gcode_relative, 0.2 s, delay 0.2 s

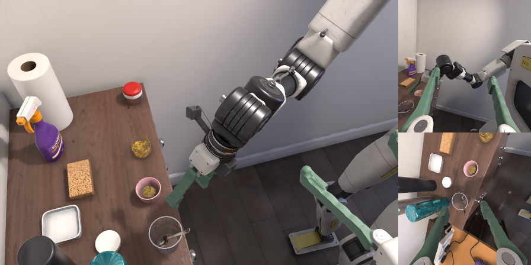R 627 -19 200, 41 0 -91, -80 -48 -36, 82. L 427 143 483, 5 -100 -7, -99 -6 15, 124. Camera 706 338 905, -16 -57 -80, -96 28 0

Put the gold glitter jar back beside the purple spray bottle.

T1 G91 G1 X1.7 Y-35.9 Z-2.0 A-6.9 B-1.0 C9.4 S82.1
